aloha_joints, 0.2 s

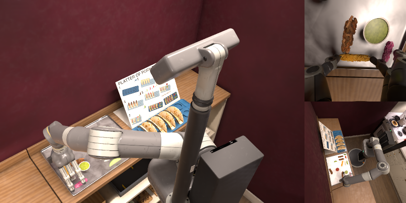R joints -85 64 -50 91 40 64 163, 433 468 907, -1 0 -100, -97 -24 1, 89, tips 0 -58 176, 30 112 167, 0 55 178, -30 112 167. Torso joints 863. Base. Camera -422 524 2083, 63 -39 -67, -48 -87 5
[-1.475, 1.112, -0.864, 1.585, 0.702, 1.116, 2.851, 0.58, 0.000, -0.058, 0.176, 0.030, 0.112, 0.167, 0.000, 0.055, 0.178, -0.030, 0.112, 0.167, 0.863, 0.000, 0.000, 0.000]

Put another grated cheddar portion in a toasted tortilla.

[-1.478, 1.104, -0.868, 1.590, 0.695, 1.120, 2.850, 0.48, 0.000, -0.052, 0.176, 0.030, 0.109, 0.169, 0.000, 0.046, 0.178, -0.030, 0.107, 0.170, 0.863, 0.000, 0.000, 0.000]
